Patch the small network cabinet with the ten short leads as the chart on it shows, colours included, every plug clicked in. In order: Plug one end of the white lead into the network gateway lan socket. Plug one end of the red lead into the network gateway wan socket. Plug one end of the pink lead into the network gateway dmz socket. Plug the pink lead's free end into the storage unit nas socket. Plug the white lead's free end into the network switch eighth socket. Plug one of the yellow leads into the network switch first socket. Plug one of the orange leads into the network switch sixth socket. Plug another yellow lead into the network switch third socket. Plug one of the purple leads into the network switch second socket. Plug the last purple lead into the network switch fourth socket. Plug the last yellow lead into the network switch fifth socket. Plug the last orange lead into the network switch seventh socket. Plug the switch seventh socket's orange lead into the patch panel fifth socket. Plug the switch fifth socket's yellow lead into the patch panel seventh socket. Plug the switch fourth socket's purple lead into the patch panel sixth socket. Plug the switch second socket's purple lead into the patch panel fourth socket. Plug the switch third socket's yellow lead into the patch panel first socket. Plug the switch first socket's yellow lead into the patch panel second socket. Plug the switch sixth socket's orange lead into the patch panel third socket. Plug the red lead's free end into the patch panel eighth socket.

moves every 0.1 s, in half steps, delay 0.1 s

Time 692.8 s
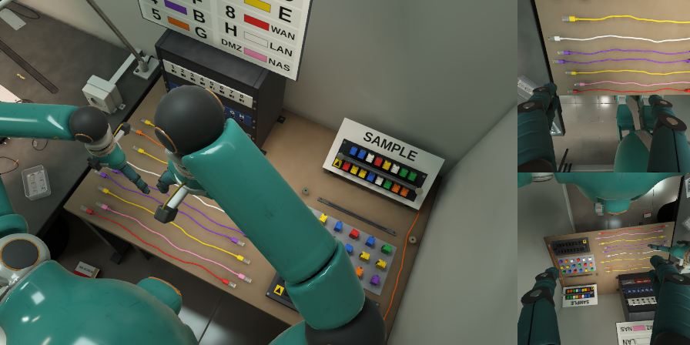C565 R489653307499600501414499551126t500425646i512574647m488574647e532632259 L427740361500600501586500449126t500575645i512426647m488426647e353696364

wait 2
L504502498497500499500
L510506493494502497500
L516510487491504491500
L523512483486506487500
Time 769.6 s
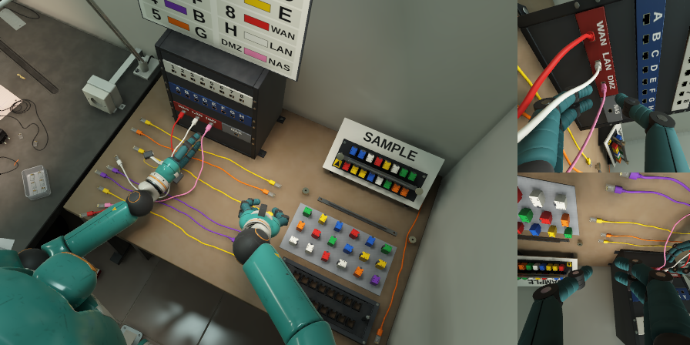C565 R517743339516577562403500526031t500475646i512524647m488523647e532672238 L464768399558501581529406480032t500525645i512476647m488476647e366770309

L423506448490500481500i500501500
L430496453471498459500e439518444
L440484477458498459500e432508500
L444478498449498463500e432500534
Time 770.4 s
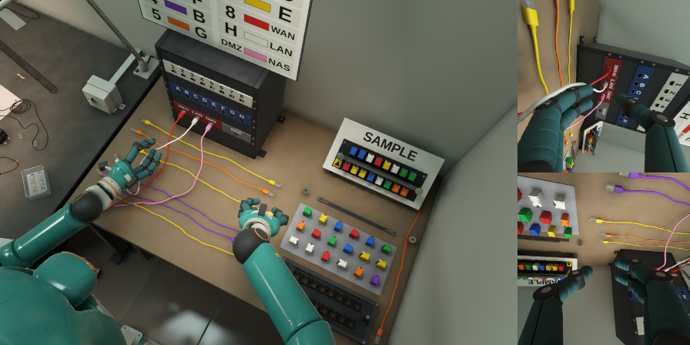C565 R517743340516576562403500526031t500475646i512524647m488523647e532672238 L437763392558519580493404527031t500525645i512477647m488476647e342773308

L447470512443484473500
L446468513443480473500
L446468513446478474500e531496515
L447468512448476478500e542494521
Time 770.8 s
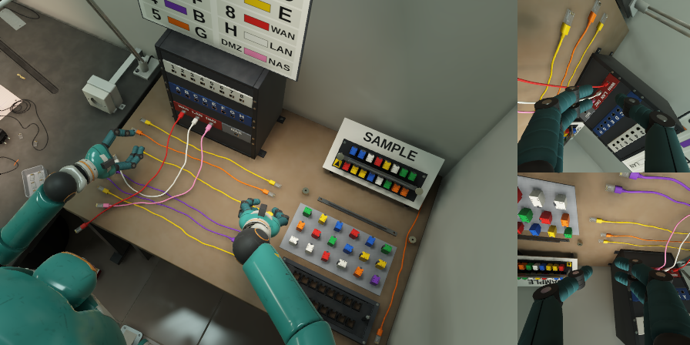C565 R517743340516576562403500526031t500475646i512524647m488523647e532672238 L425756394555540573470428562031t500525645i512477647m488476647e342772314

L447468512447472481500e550488530
L446468513447468481500e553482540
L446470513448466482500e554478546
L446472513450464486500e552472552
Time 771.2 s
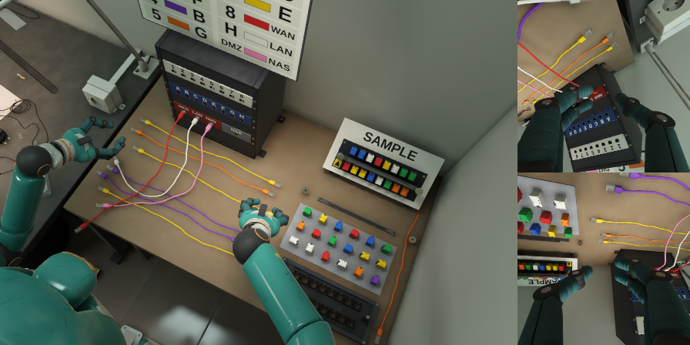C565 R517743340517576562403500526031t500475646i512524647m488523647e532672238 L412749397549561562443468576031t500525645i512477647m488476647e354768322

L446468513450460486500e552464556
L454476506455460488500e545466546
L472494494465462489500e510482531
L487508484472464490500e441490538
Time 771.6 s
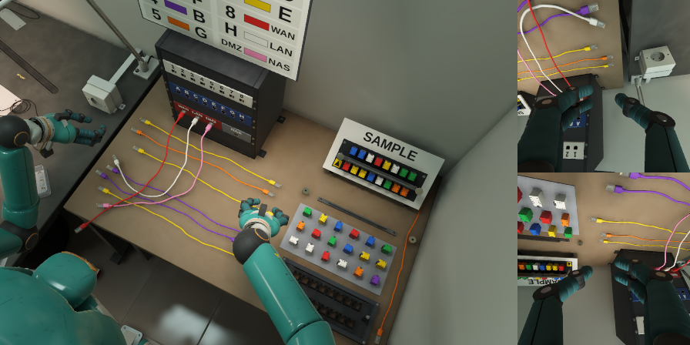C565 R517743340517577562403500526031t500475646i512524647m488523647e532671238 L401744398541576550421501562031t500525645i512477647m488476647e362762331

L492514477471460488500e398484547
L491520471469452485500e397476545
L494524467468448483500e414472538
L497526465467446484500e427468534
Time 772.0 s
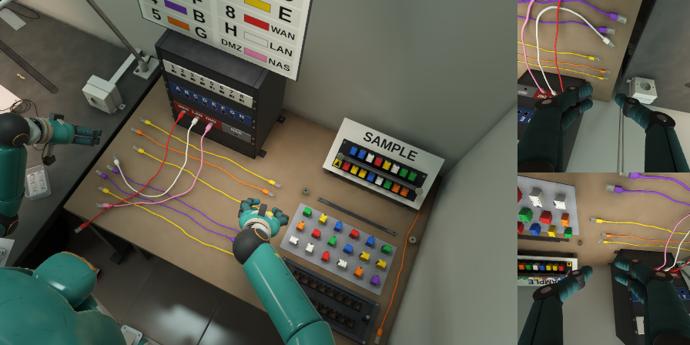C565 R517743340517576562403500526031t500475646i512524647m488523647e532671238 L400746393534582546408518536031t500525645i512477647m488476647e346759339

L497522465469444485500e443464532
L496520466470444486500e453466527
L494524467470444486500e463470524
L495520469473442487500e469470523
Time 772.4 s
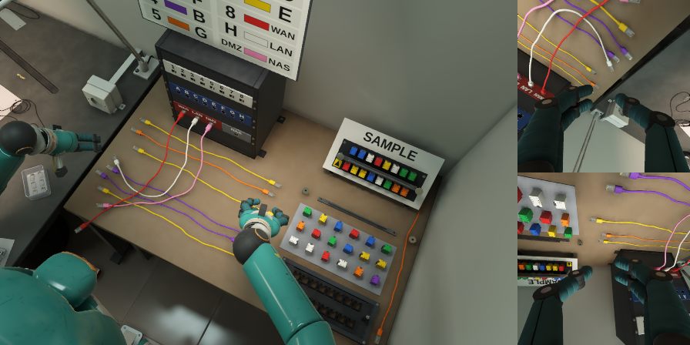C565 R517743339516577562403500526031t500475646i512524647m488523647e532671238 L399752385525589538407533485031t500525645i512477647m488476647e331750347

L497524468474440489500e476472519
L497520468474440489500e482474518
L497520468475440491500e485476515
L497522468476440492500e489480513
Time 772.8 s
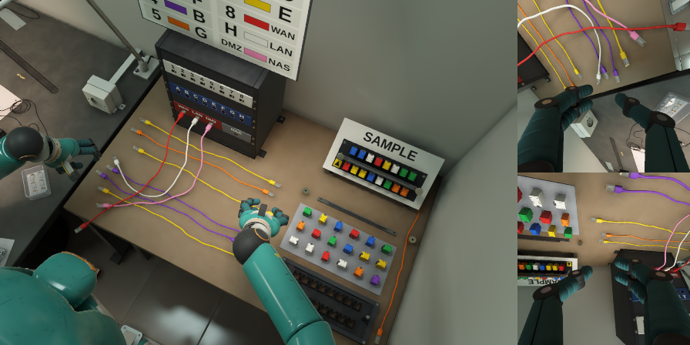C565 R517743340517576562403500526031t500475646i512524647m488523647e532671238 L398756378519593530423533446031t500525645i512477647m488476647e327746350

L497520468478440493500e491482514
L496524466479438495500e494488510
L495522469480438497500e496488509
L497518468480438497500e496484509
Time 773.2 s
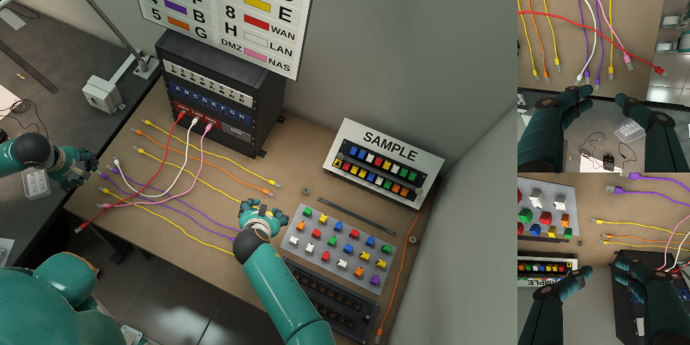C565 R517743340516577562403500526031t500475646i512524647m488523647e532671238 L397762370511597520462522410031t500525645i512477647m488476647e325741353

L497522468481438499500e493482513
L495522469484438499500e492478515
L496526475483438502500e492476515
L499530485484436504500e494472514
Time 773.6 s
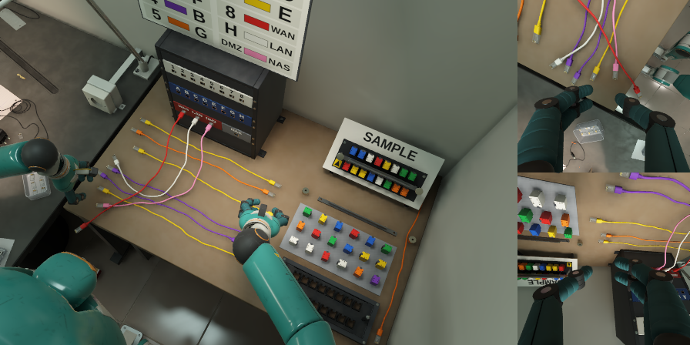C565 R517744339516577562403500526031t500475646i512524647m488523647e532672238 L396767362505599509507509401031t500525645i512477647m488476647e324737357

L500538496487442505500e492476511
L500544500490456503500e493488504
L498534501494472501500e494498501
L500514500e496498500
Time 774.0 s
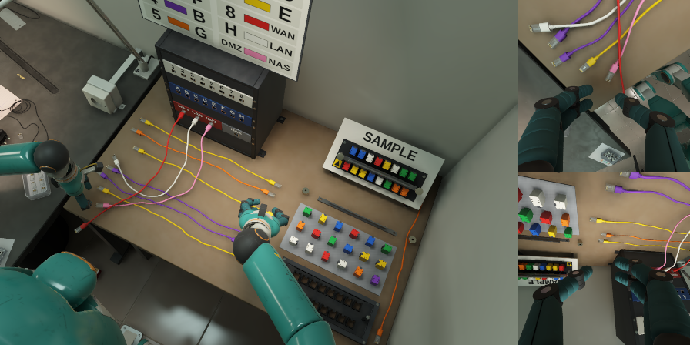C565 R517743339516577562403500526031t500475646i512524647m488523647e532671238 L396775361500600501541501409031t500525645i512477647m488476647e323734358

hold
L500498500500500500500
Lt500499500i500501500m500501500
L503502501500508500500t500495500i500505500m500505500e500492504
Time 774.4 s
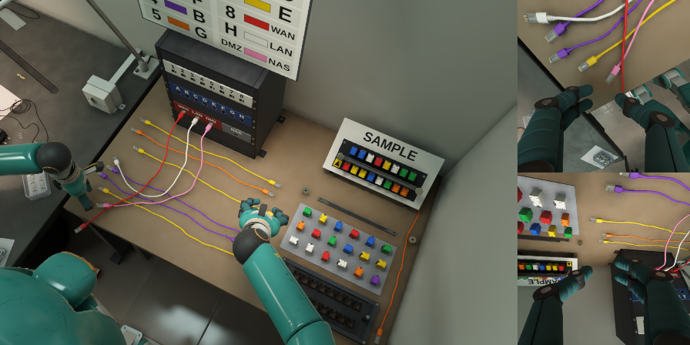C565 R517743339516577562403500526031t500475646i512524647m488523647e532671238 L396777361500600500546500411031t500525645i512477647m488476647e323733358

L504504500500522500500e499476514
L506504499500532500500t500496499i500503499m500503499
L506506499500534500500t500486495i500511496m500511496
L509504500499534498500t500494498i500505498m500505498
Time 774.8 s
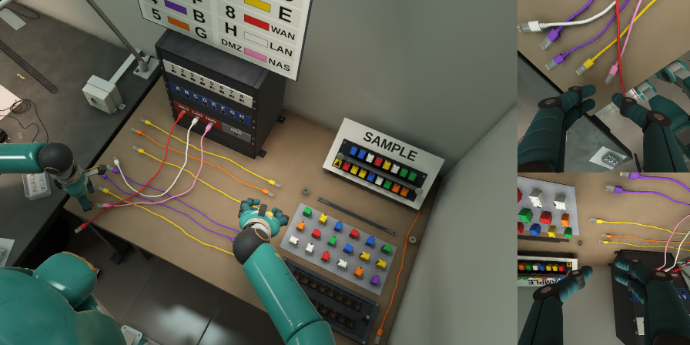C565 R517744339516577562403500526031t500475646i512524647m488523647e532672238 L397777361500600500533500406023t500520645i512481647m488481647e323730360

L508506498497534499500t500489496i500509497m500509497
L506510499500532500500t500507503i500495502m500495502
L506514499500532500500
L506524499500524500500
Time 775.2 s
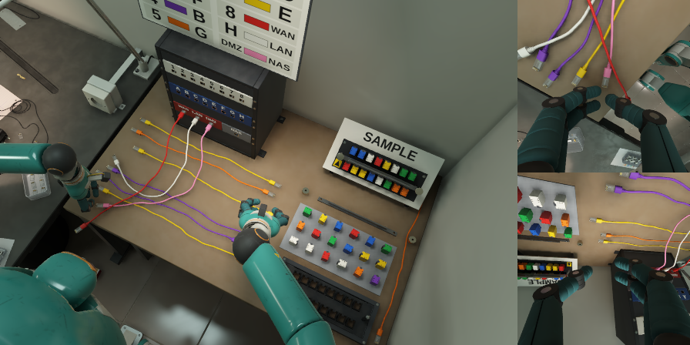C565 R517743340517576562403500526031t500475646i512524647m488523647e532671238 L398779361500600500508500400006t500511642i512488644m488488644e324729361

L503538501
L500542500
L499532498
L499518498500500500500
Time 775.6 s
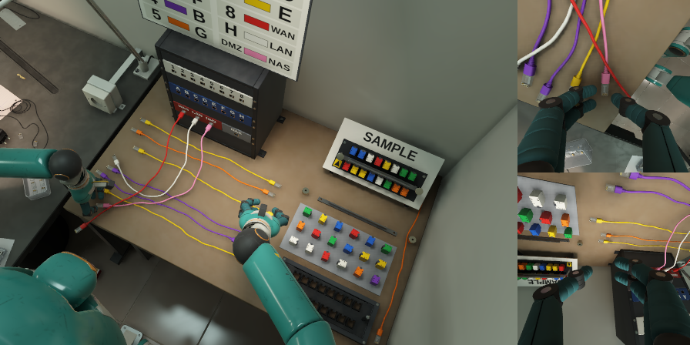C565 R517743340516577562403500526031t500475646i512524647m488523647e532672238 L399787361500600500498500400020t500519645i512482646m488482646e324732359

L500508500
hold
hold
hold
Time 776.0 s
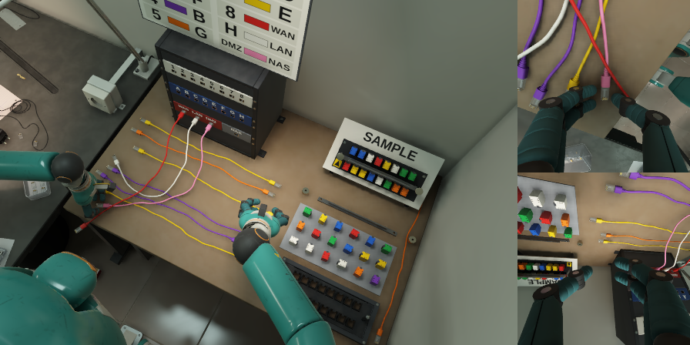C565 R517743340516576562403500526031t500475646i512524647m488523647e532671238 L399788361500600500498500400020t500519645i512482646m488482646e324733359

L500502500
L500504500
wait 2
L500506500
L500508500
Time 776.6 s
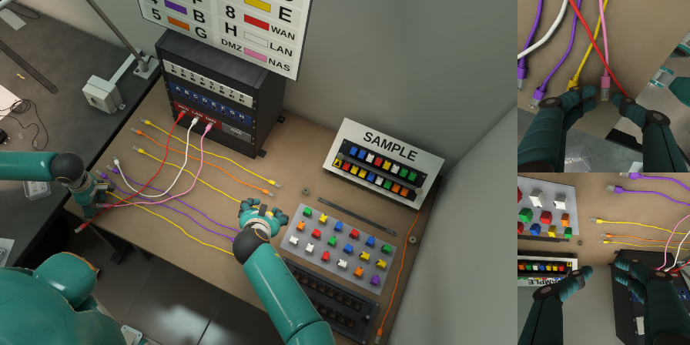C565 R517743339517576562403500526031t500475646i512524647m488523647e532671238 L399789361500600500498500400020t500519645i512482646m488482646e324733359

Li500499501
hold
hold
hold
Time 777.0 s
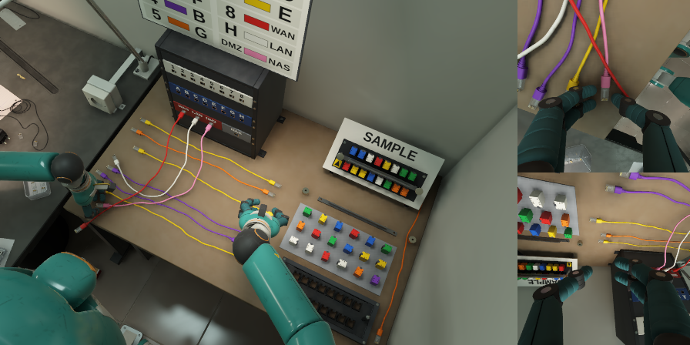C565 R517743339516577562403500526031t500475646i512524647m488523647e532672238 L399789361500600500498500400020t500519645i512482646m488482646e324733359

Lt500501501
hold
Li500498501e502496504
L504504500
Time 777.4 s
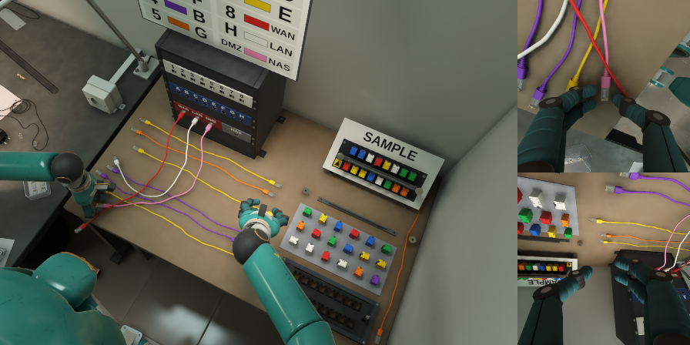C565 R517743339516577562403500526031t500475646i512524647m488523647e532672238 L399789361500600500498500400020t500519645i512482646m488482646e324732359

L509502500
L515502499
L515502499
L509502500
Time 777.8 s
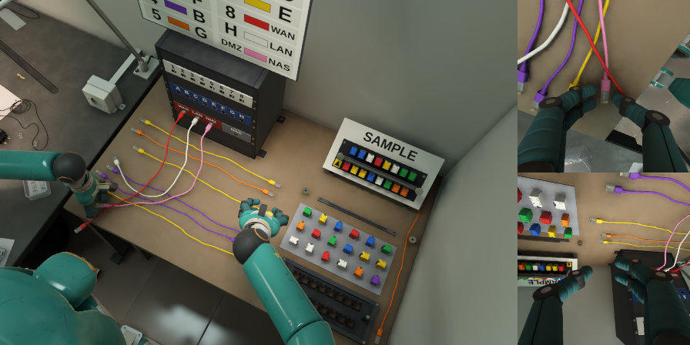C565 R517743340517577562403500526031t500475646i512524647m488523647e532672238 L401789361500600500498500400021t500520646i512481647m488482646e326733360

hold
hold
hold
hold
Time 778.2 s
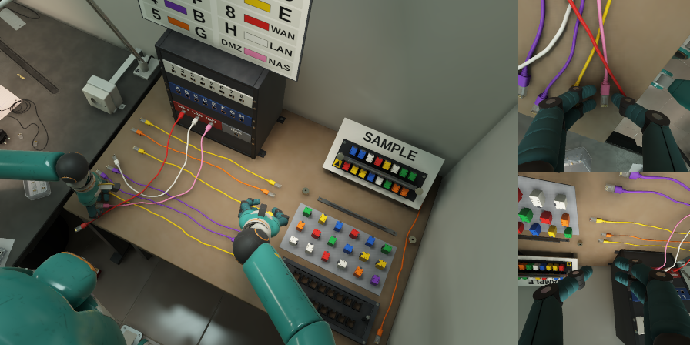C565 R517743339517576562403500526031t500475646i512524647m488523647e532672238 L402789361500600500498500400021t500520646i512481647m488482646e327733360

hold
L502502499t500494500i500505500m500504501
hold
L502504499t500494499i500506499m500505500
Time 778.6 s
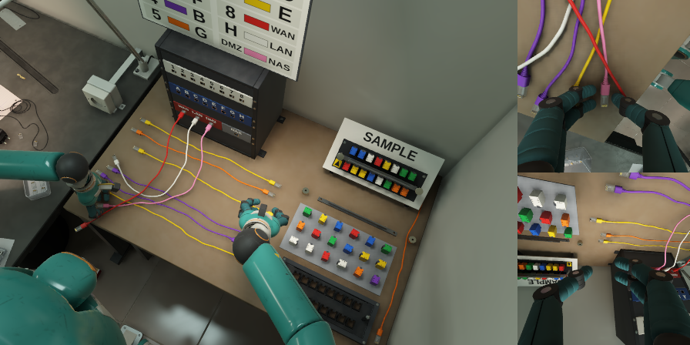C565 R517743339517576562403500526031t500475646i512524647m488523647e532672238 L402789360500600500498500400018t500518646i512483647m488483647e327733360

Lt500494500i500506500m500506500
Lt500494500i500505500m500506500
Lt500499500i500499500m500506500
Lt500497498i500502499m500502499
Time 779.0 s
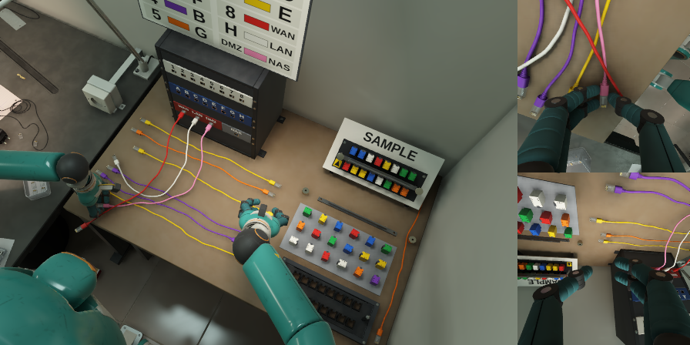C565 R517743339517576562403500526031t500475646i512524647m488523647e532672238 L402789360500600500498500400009t500514646i512487647m488488647e327733360

Lt500493497i500506498m500504498
Lt500488495i500510497m500508496
R500500500 Lt500488496
hold
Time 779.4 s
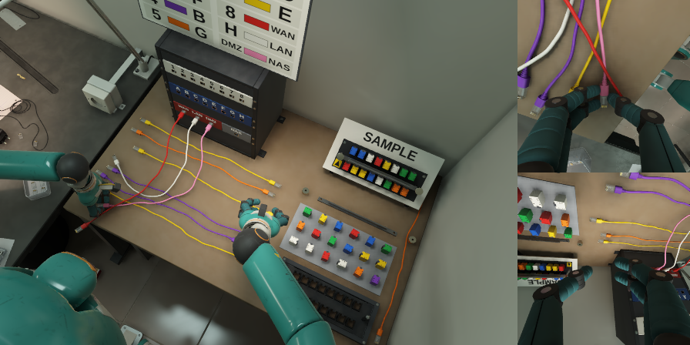C565 R517743339516577562403500526031t500475646i512524647m488523647e532672238 L402789360500600500498500400007t500513646i512488647m488489647e327733360

Lm500508497
R498502501501498497500t500497500i500503500m500504500 L499498498
R481504508505490493500t500495500i500505500m500506500 L499472498500502500500
R464508517511478487500 L503440501500506500500
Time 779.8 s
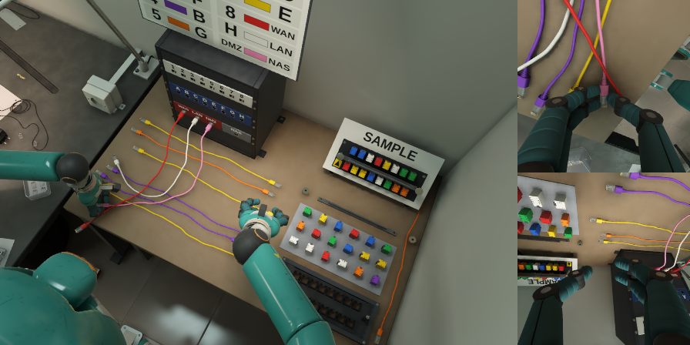C565 R517743340517576563403500525032t500475646i512524647m488524647e532672238 L402789360500600500498500400007t500512646i512488647m488489647e327733360

R450510522517470480500 L515422508500524500500
R442514524521464475500 L533422515498542501500
R437516526523462474500 L554434521498552501500e556436538
R436516529525464474500 L570448526498556501500e571438535
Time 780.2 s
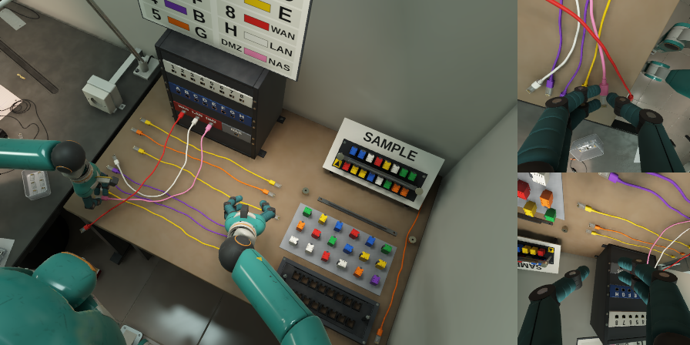C565 R505746345512565575401515502041t500470646i512528647m488529647e533679243 L407772362500600500475500403007t500512646i512488647m488489647e335722367

R436514529526464473500 L577454530500558500500e577454525
R435516527526464473500 L577458530500558500500
R433514528528466472500e497554533 L577456530500558500500
R434514530530468471500e494556535 L578454529500558500500
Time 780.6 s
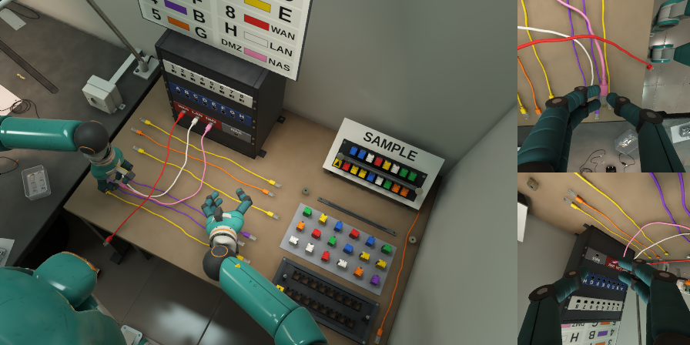C565 R490749352501548588409537481042t500470646i512528647m488529647e533690250 L424762368500600500436500423007t500512646i512488647m488489647e352713371

R434516530531468473500 L578456529499560498500
R434518530531470473500 L574460529499558498500
R433516531533472472500 L566462526500550500500
R433514531535472472500 L550470519500538500500
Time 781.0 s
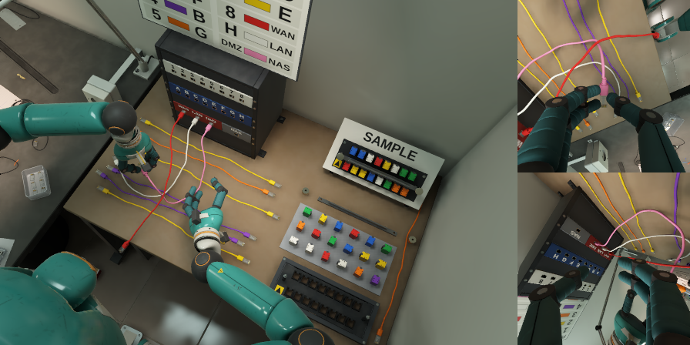C565 R476752359489528595425561473042t500470646i512528647m488529647e530705258 L440752374500600500410500457007t500512646i512488647m488489647e368704370

R433514531536474474500e475568534 L528484510500522500500
R434516530534476475500
R440514527530480480500
R452510521526486484500
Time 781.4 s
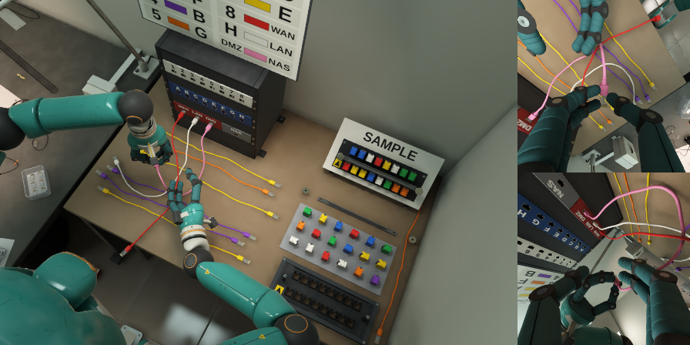C565 R462755365476509597442578478042t500470646i512528647m488529647e526716263 L446749376499600500405499470007t500512646i512488647m488489647e372702369

R474506511515492490500
hold
hold
Rm500500499
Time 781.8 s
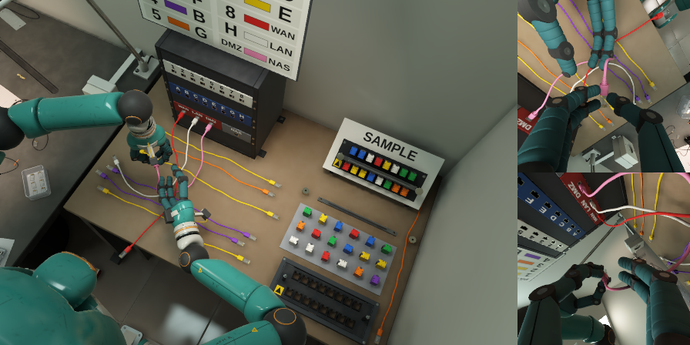C565 R456756368469500595450585484041t500470646i512529647m488529647e522722266 L445749376500600500405500469007t500512646i512488647m488489647e372702369

hold
R498498501t500505500i500495500m500495500
R484490499503496496500
R470480498503490492500t500505500
